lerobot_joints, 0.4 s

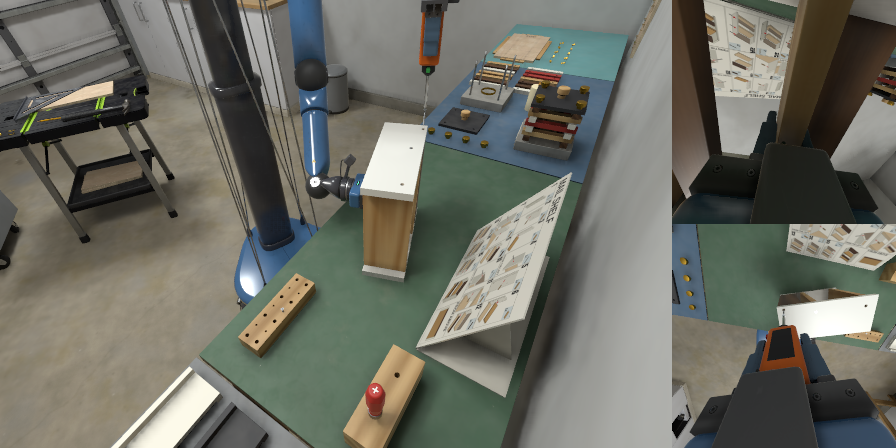R joints -48 76 35 0 -109 0, 534 287 1294, 1 3 -100, 74 -68 -1, 46. L joints -28 16 40 -101 -76 -54, 571 196 949, 71 70 1, -70 71 0, 22. Torso joints 832. Base. Camera 1136 -266 1557, -64 31 -70, 49 87 -7
{"right_j1.pos": -47.8, "right_j2.pos": 75.6, "right_j3.pos": 35.0, "right_j4.pos": 0.4, "right_j5.pos": -108.9, "right_j6.pos": 0.4, "right_grip.pos": 49, "left_j1.pos": -27.8, "left_j2.pos": 15.9, "left_j3.pos": 39.6, "left_j4.pos": -100.9, "left_j5.pos": -75.8, "left_j6.pos": -54.0, "left_grip.pos": 24, "t1.pos": 831.6, "forward.pos": 0.0, "left.pos": 0.0, "turn_left.pos": 0.0}

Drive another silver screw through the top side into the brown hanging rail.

{"right_j1.pos": -47.7, "right_j2.pos": 74.6, "right_j3.pos": 35.3, "right_j4.pos": 0.4, "right_j5.pos": -108.2, "right_j6.pos": 0.3, "right_grip.pos": 39, "left_j1.pos": -27.8, "left_j2.pos": 15.7, "left_j3.pos": 39.9, "left_j4.pos": -100.7, "left_j5.pos": -75.5, "left_j6.pos": -54.2, "left_grip.pos": 0, "t1.pos": 831.6, "forward.pos": -0.2, "left.pos": 0.0, "turn_left.pos": 0.0}
